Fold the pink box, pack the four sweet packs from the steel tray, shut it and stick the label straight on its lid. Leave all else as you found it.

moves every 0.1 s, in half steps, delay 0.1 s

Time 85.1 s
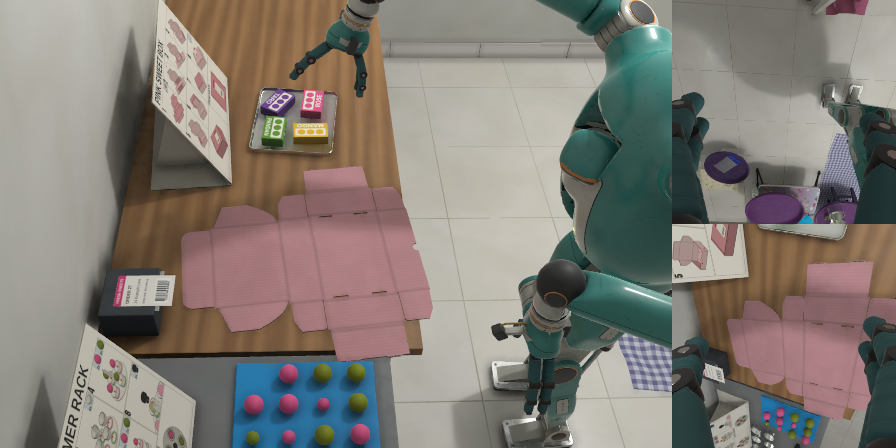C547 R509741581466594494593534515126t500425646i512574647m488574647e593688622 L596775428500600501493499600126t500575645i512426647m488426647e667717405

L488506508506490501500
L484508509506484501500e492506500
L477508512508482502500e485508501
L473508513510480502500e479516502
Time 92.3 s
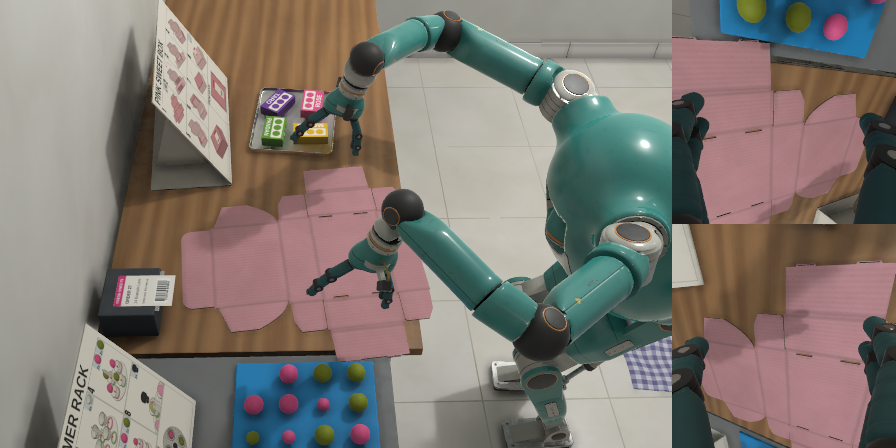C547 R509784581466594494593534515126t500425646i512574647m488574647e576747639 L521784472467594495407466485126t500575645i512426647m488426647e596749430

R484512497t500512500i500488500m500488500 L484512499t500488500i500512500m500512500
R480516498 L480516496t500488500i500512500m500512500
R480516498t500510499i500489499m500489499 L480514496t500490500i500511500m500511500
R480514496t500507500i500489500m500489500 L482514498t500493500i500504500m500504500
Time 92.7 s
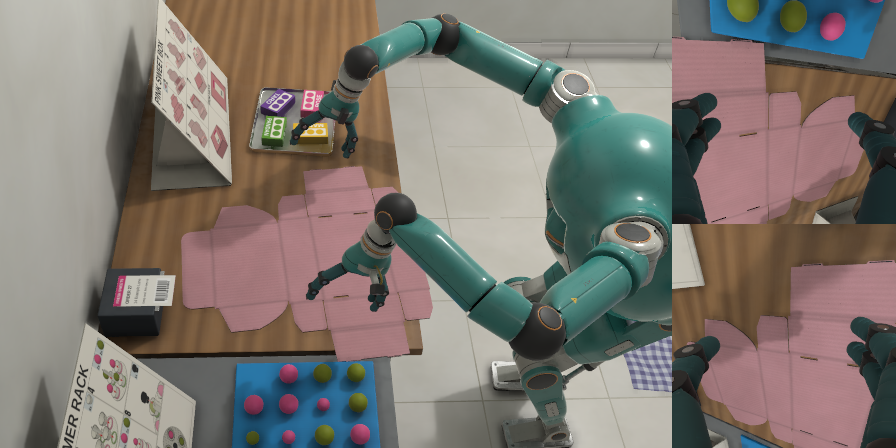C547 R505787580466594494593534515107t500437646i512561647m488561647e575748636 L517786471467594495407466485107t500562646i512439647m488439647e594750431

R480514496t500506500i500489500m500489500 L482514498t500494500i500504500m500504500
R482514496t500505500i500488500m500488500 L480514498t500499500i500500499m500500499
R482514498t500506500i500489500m500489500 L480514498t500500501i500506500m500506500
R480514498t500507500i500488500m500488500 L480514498t500502500i500502500m500502500
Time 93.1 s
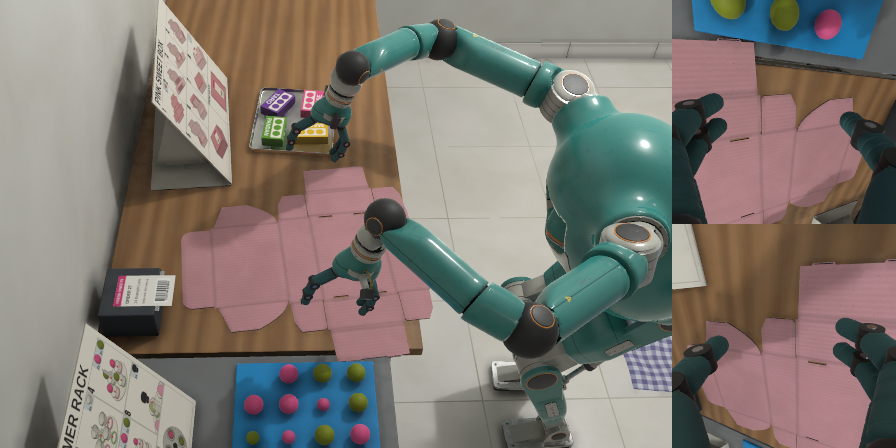C547 R501790580466594494593534515086t500444646i512547647m488547647e573750633 L513790471467594495407466485099t500559646i512442646m488442646e592752433

R480514498t500508500i500495500m500495500 L480514496t500497500i500504501m500504501
R482514496t500509500i500495500m500495500 L482514496500500502500t500486500i500510501m500510501
R482514496502500500500t500509500i500496500m500496500 L482514498t500498500i500502500m500502500
R482514496t500509500 L480514498t500492500i500506500m500506500
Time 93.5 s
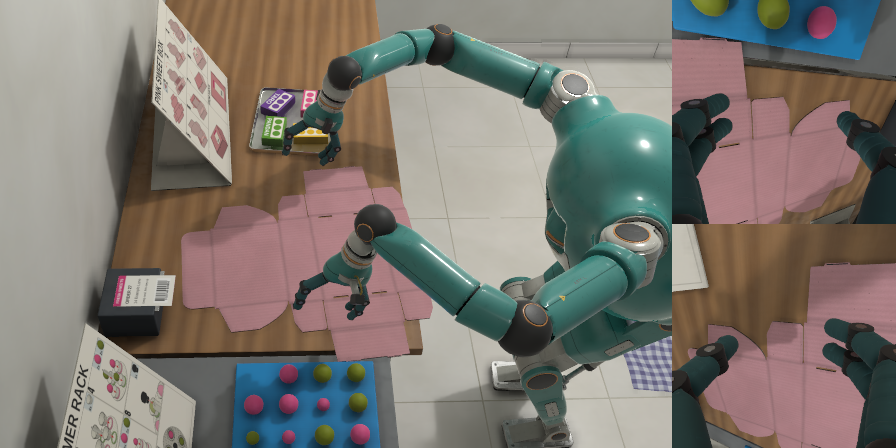C547 R496793579466594495593534515069t500454646i512540647m488540647e571751630 L509792470466594494407465485084t500551647i512450647m488450647e590753434

R480514496t500503500i500495500m500495500 L480514496t500506499i500495499m500495499
R480514498t500502500i500499500m500499500 L482514496
R482514496t500505499i500496499m500496499 L482514498
R482514498t500513498i500491499m500491499 L480512498
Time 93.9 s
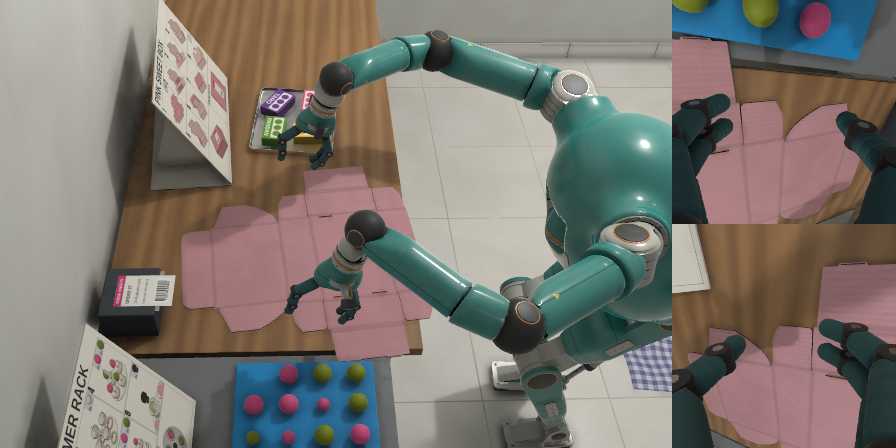C547 R492796578466594495593534516061t500459646i512537647m488537647e570753626 L504796469466594494407466485093t500556646i512446647m488446647e588755437

R480514498t500502500i500501500m500501500 L480512498
R480514496 L480514498
R484514497 L482512496
R490508498 L490508498
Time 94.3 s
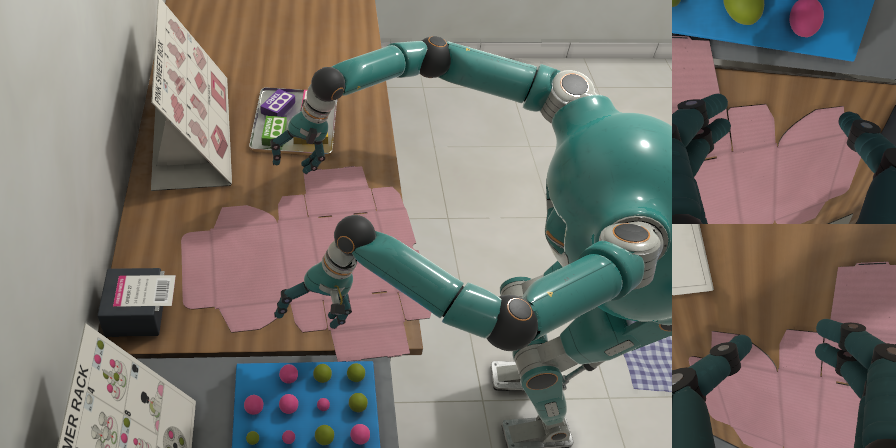C547 R488799578466594495593534515058t500462646i512537647m488537647e568755622 L500798469466594494407466485095t500557646i512445646m488445646e586756439

hold
hold
hold
R484542497 L486542499
R473578494 L474580499
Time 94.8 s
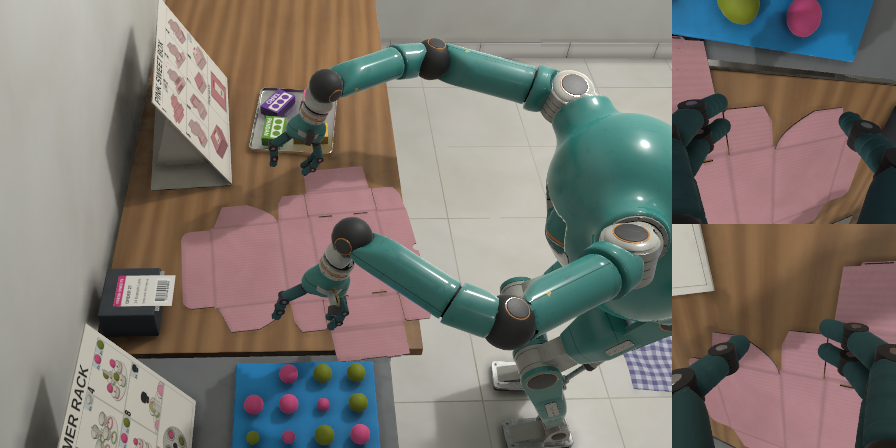C547 R487799577466594495592535515059t500461646i512537647m488537647e568756621 L499799469465594494408465485095t500557646i512445646m488445646e585758440

R478576496 L478578500
R494544499 L494548501
R512518500 L511520504
R526504501500502500500 L525508507
